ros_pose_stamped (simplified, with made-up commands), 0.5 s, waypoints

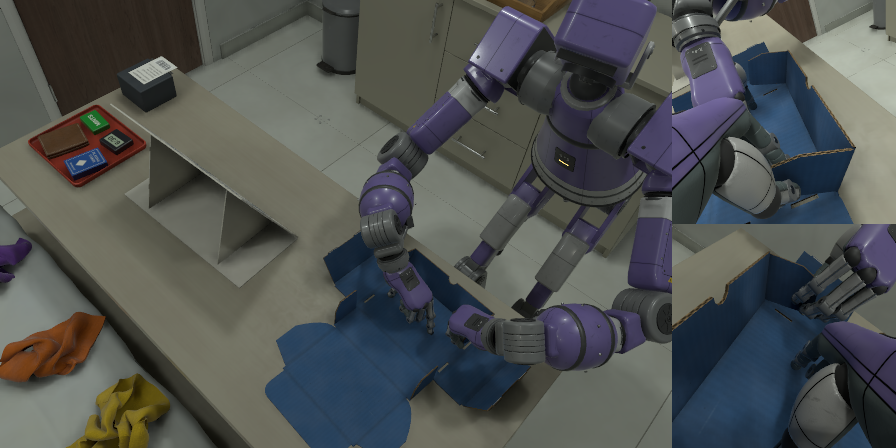R 520 -19 12, 1 -1 -100, 4 100 -1, 72, tips 15 -12 123, 14 108 122, 6 44 75, -10 40 66. L 491 113 46, -20 -1 -98, -3 100 -1, 0, tips 17 -41 123, 21 -52 125, 4 -55 126, -13 -48 121. Base. Camera 1121 340 1121, -45 -45 -77, -73 69 3
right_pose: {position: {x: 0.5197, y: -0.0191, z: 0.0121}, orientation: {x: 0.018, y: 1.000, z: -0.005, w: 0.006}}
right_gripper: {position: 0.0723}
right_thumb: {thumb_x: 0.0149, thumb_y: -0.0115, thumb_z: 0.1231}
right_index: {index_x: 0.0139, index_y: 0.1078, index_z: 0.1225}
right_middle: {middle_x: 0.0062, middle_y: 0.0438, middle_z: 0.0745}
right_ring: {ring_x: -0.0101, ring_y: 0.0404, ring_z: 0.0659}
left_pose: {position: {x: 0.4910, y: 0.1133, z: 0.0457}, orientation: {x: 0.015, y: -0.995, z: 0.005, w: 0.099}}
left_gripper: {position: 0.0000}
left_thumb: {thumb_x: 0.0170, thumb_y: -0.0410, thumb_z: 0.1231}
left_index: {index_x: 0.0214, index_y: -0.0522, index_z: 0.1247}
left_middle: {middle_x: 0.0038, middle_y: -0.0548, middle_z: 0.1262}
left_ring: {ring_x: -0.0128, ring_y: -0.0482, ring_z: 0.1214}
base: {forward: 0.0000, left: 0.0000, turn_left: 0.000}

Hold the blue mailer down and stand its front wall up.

right_pose: {position: {x: 0.5184, y: -0.0191, z: 0.0029}, orientation: {x: 0.015, y: 1.000, z: -0.002, w: 0.001}}
right_gripper: {position: 0.0577}
right_thumb: {thumb_x: 0.0159, thumb_y: -0.0070, thumb_z: 0.1235}
right_index: {index_x: 0.0183, index_y: 0.1053, index_z: 0.1238}
right_middle: {middle_x: 0.0061, middle_y: 0.0438, middle_z: 0.0745}
right_ring: {ring_x: -0.0101, ring_y: 0.0404, ring_z: 0.0660}
left_pose: {position: {x: 0.5056, y: 0.1138, z: 0.0234}, orientation: {x: 0.018, y: -0.995, z: 0.003, w: 0.094}}
left_thumb: {thumb_x: 0.0190, thumb_y: -0.0659, thumb_z: 0.1112}
left_index: {index_x: 0.0192, index_y: -0.0361, index_z: 0.1177}
left_middle: {middle_x: 0.0048, middle_y: -0.0411, middle_z: 0.1186}
left_ring: {ring_x: -0.0126, ring_y: -0.0485, ring_z: 0.1220}
base: {forward: -0.0001, left: -0.0001, turn_left: 0.000}
